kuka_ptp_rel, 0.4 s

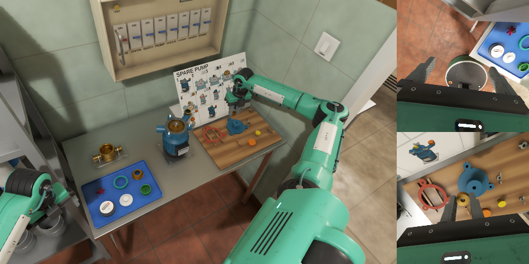R joints 66 85 -73 85 -92 83 -149, 494 -671 122, 0 0 -100, -52 -86 0, 26. L joints 86 36 -82 96 -93 96 -120, 608 155 205, 0 0 -100, 0 -100 0, 110. Torso joints 635. Base. Camera 155 158 996, 34 -54 -77, -78 -62 9

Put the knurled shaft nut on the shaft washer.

R: PTP_REL {A1 6.40, A2 -5.04, A3 -0.22, A4 7.09, A5 -1.60, A6 6.68, A7 0.45}
R: GRIP(0.5)
L: PTP_REL {A1 -0.05, A2 0.01, A3 -0.03, A4 0.06, A5 -0.06, A6 -0.06, A7 0.04}
SET_torso({t1 0.9})
